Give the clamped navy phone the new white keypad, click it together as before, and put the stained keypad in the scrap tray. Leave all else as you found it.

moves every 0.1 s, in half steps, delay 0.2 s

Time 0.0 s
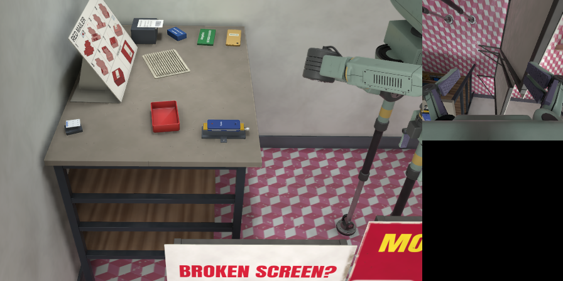C541 R641713474500600500514500401120e585678540

hold
R487500510500502500500
R469502524500504500500
R447504540500510500500
R432504552500520500482
R423504557500532500500
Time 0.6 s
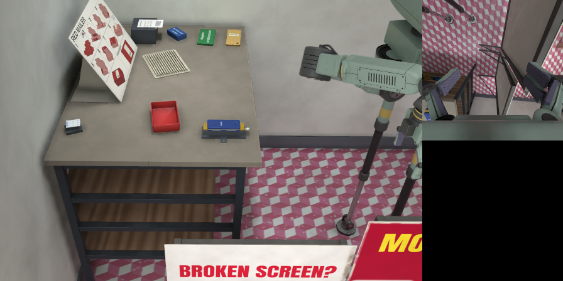C541 R635713478500600500510500401120e581679546

R421504559502542500500
R423504559502550500500
R423506559500558500500
R427506554500562500500
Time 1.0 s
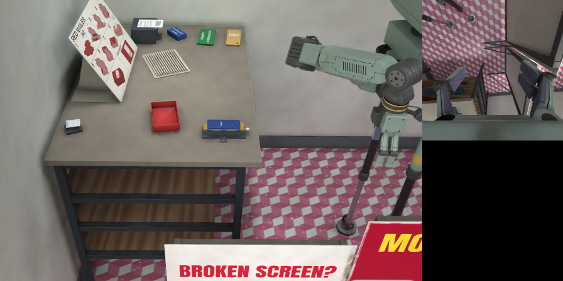C541 R618714491500600500481500402102e575680565

R430506552502564500500
R434504549502566500500
R436504549502568500500
R438506547502568502500
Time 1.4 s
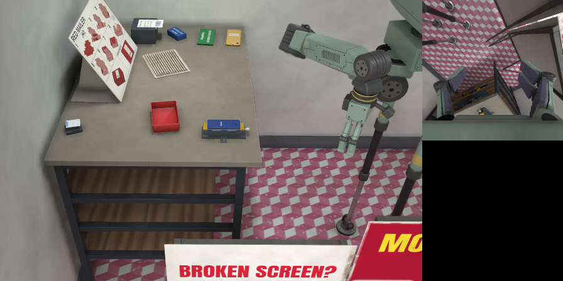C541 R603715502500600500437500422102e574680585

R437506545500570502500
R439506545500570500500
R441506544500570500500
R441506544500570500500
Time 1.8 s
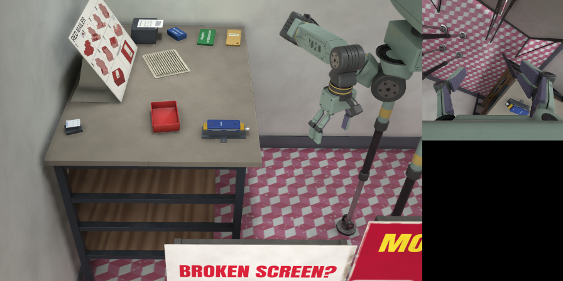C541 R588717514500600500405500470102e577677599

R443504544500570500500
R441506544500570500500e512506541
R441508544502570502500e505518536
R439508545502570502500e511510535
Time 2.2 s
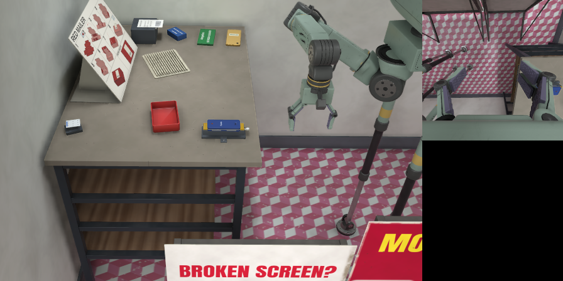C541 R575718523501600499403501522102e582676610

R438508547500572500500
R440508547500568500500
R436510547500568500500e518494530
R434510547500566502500e504518526
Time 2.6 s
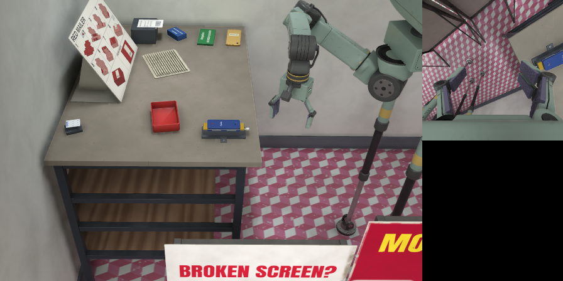C541 R564720532501600500423501564102e585677618

R432512550500564502500e501522524
R431516554502562500500e507510521
R427516556502560500500
R423520557500552502500
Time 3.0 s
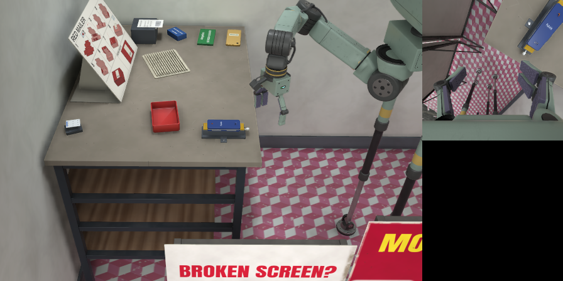C541 R549722543501600500462500592102e586679623

R423524559500544502500
R430528552500532500500
R439530545500522502500
R458532530500512502500
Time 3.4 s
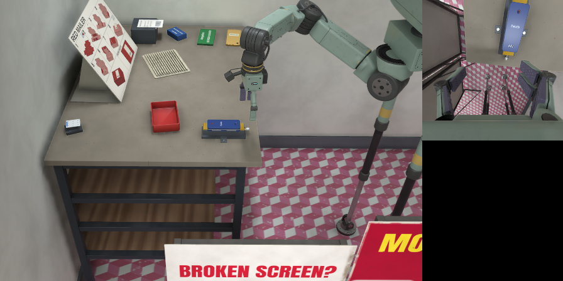C541 R533727555501600500495500600102e587681626

R474530520
R489520508
hold
R500502500
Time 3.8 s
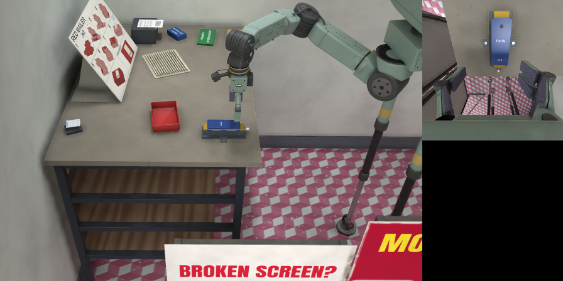C541 R527733560500600500500500600102e586684627

hold
hold
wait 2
R483508508500502500460
R466518517500502500460
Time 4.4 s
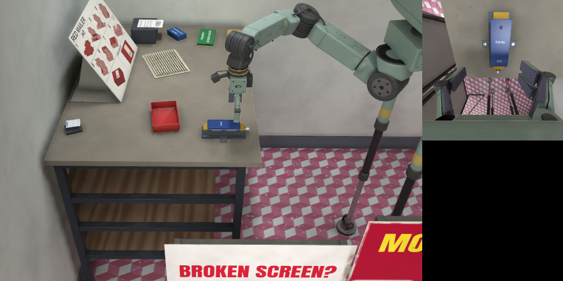C541 R526733560500600500500500600102e586685627

R456534520500500500460
R460542518500498500460
R473540512
R489532506
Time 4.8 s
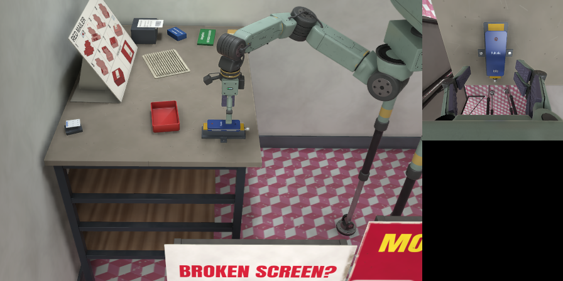C541 R519740564500600500500500600079e583689626

R496518503
hold
hold
hold
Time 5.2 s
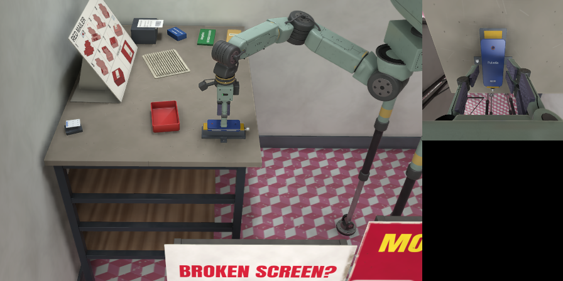C541 R517744564500600500500500600055e583691626

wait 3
R502510500
R502520500
R500522500
R498516500
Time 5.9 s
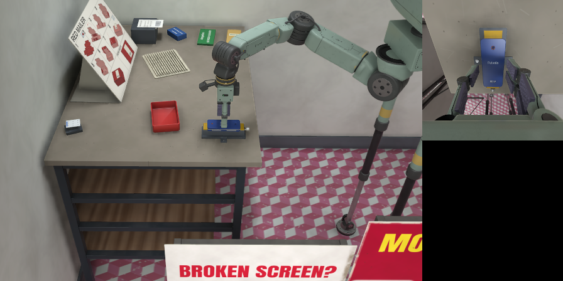C541 R517746564500600500500500600055e583692626

R500508500
R500504500
hold
hold
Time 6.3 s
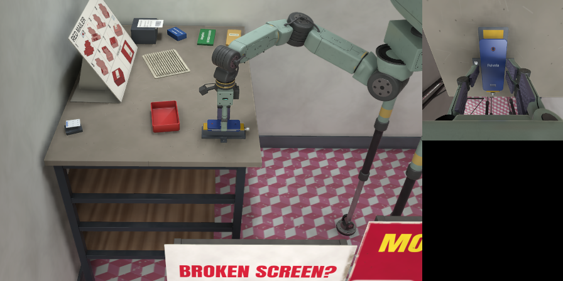C541 R517748564500600500500500600055e583693626

R500500500500500500484
hold
hold
hold
hold
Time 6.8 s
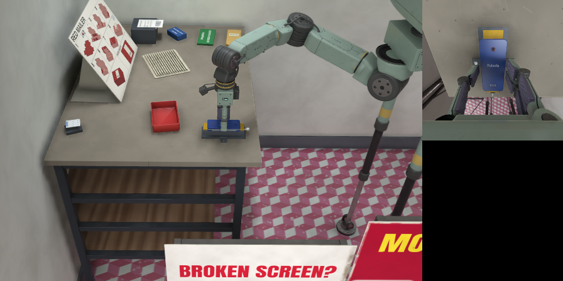C541 R517749565500600500500500600048e583693627

hold
hold
hold
R500496498
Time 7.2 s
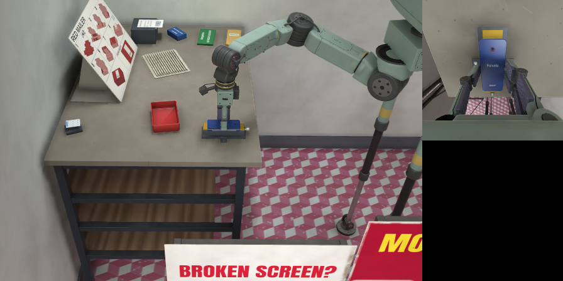C541 R517749565500600500500500600048e583693627

R500492498
R500484498
R500476498
R500468500
R498474498
R492476487
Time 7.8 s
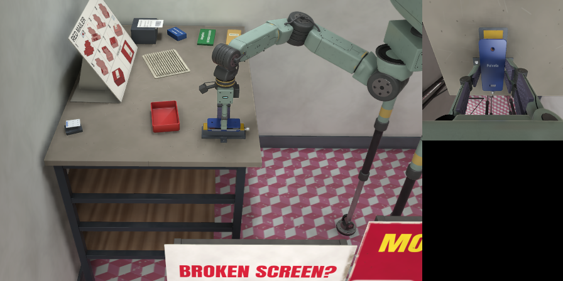C541 R517744564500600500500500600048e583691626

R486478472
R473484451
R465494436
R460512427
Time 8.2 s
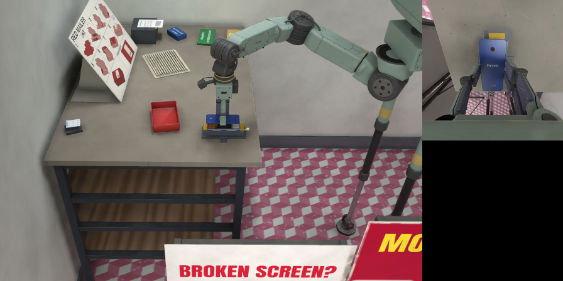C541 R515740560500600500500500600048e580689619

R461532433
R471552449
R484564468500500502500
R492560485
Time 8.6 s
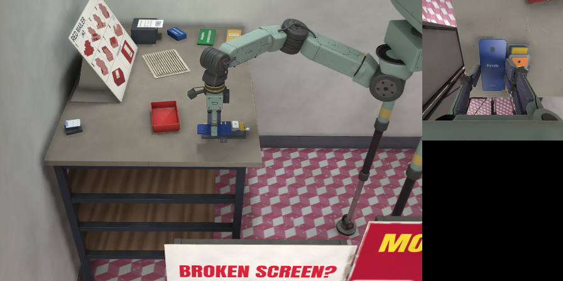C541 R506746545501600500500500600048e573693605

R497548494
R498528498
R500514500
hold
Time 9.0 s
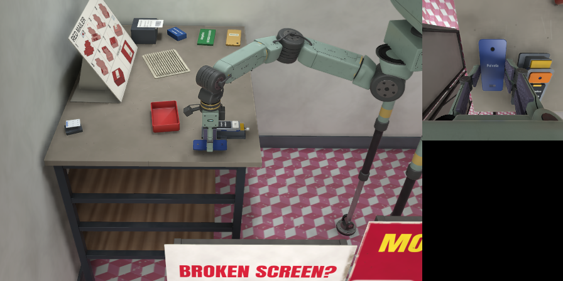C541 R505756542500600500500500600048e571698604

hold
hold
R500502500
R500506500
R500510500
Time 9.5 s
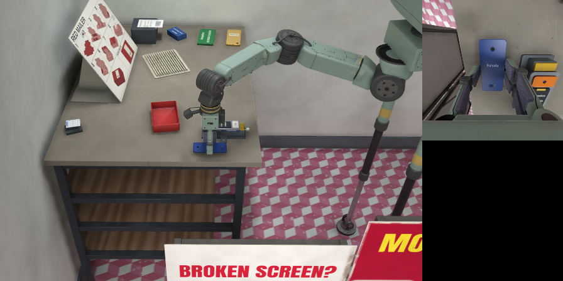C541 R505757542500600500500500600048e571698604

R500510500
R500508500
R500510500
R500500500
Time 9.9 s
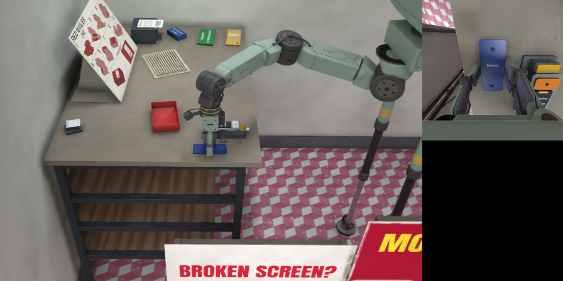C541 R505758542500600500500500600048e571699604

hold
hold
hold
hold
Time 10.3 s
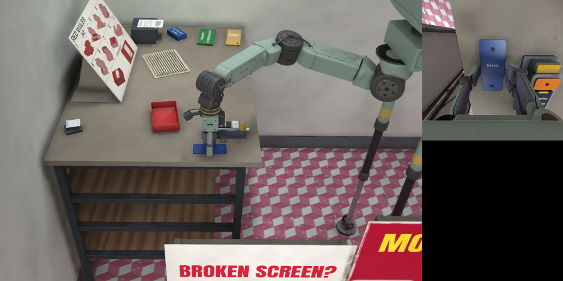C541 R505758542500600500500500600048e571699604

hold
R500500500500500500510
R500500500500500500505
hold
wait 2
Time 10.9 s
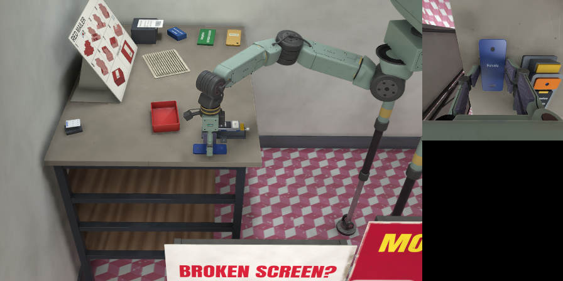C541 R505758542500600500500500600053e571699604

hold
R500492500
R500480502500500500489
R505460503
R510444511
R528440526
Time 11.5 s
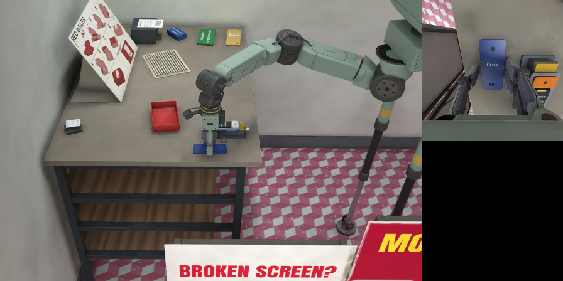C541 R505755543500600500500500600050e572697604

R544446544
R560466558
R565486566
R561500562
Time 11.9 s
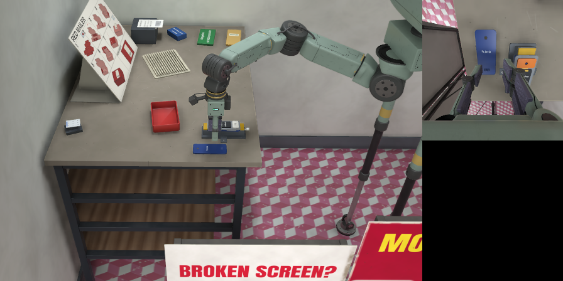C541 R512743550499600500500500600042e578690615

R554506553
R542512539
R528518526
R514516514
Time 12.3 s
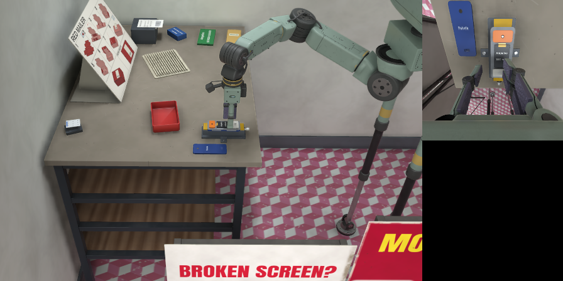C541 R525744563499600500500500600042e586689630

R505510505
R500506500
hold
hold
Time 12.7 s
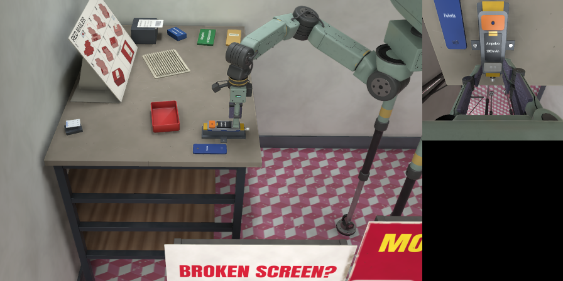C541 R527746564500600500500500600042e587690632

hold
hold
R500504500
R498510500
R498512500
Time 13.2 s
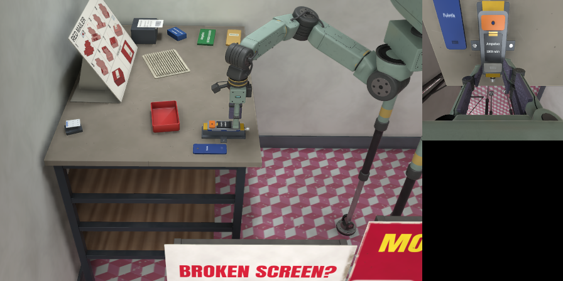C541 R527747564500600500500500600042e587690632

R500508498
R502506498
R500506500
hold
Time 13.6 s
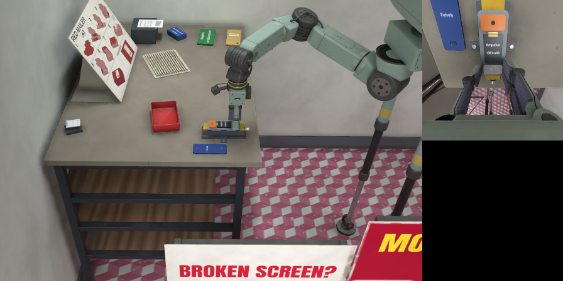C541 R527748564500600500500500600042e587691632

hold
R500502500
R500504500
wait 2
R500504500500500500490
R500504500500500500490
R500504500500500500490
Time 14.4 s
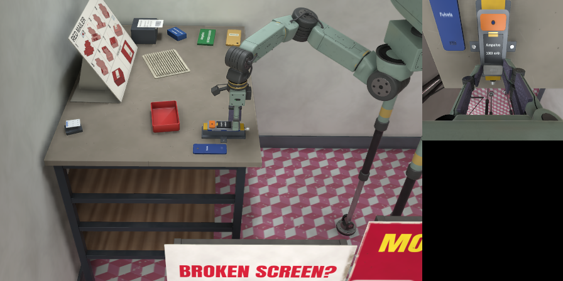C541 R527749564500600500500500600041e587691632

R500504500500500498490
hold
R500504498500500500500
hold
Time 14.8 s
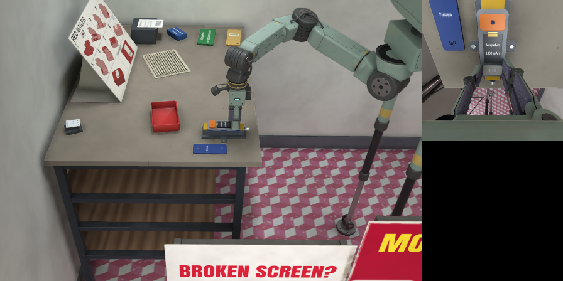C541 R527749565500600500500500600038e587691632

hold
R500498498
R500492498
R500484498
R500476498
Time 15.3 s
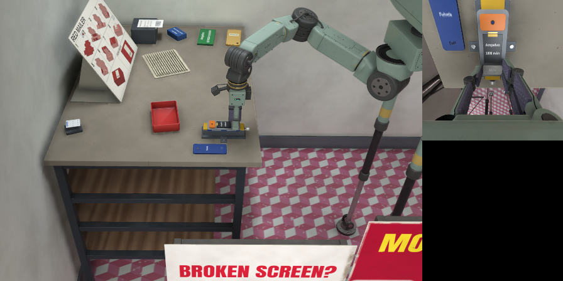C541 R527749565500600500500500600038e587691632

R500472500
R500474498
R502474488
R502478471
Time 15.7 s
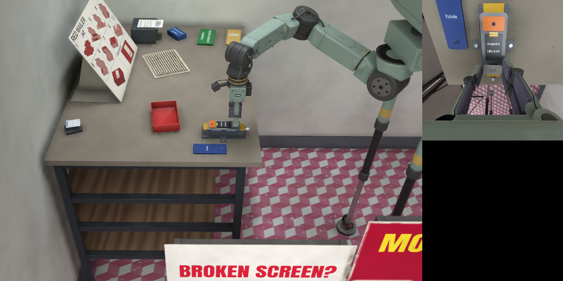C541 R527743564500600500500500600038e587688631

R503486451
R505496433
R507520430
R505544435
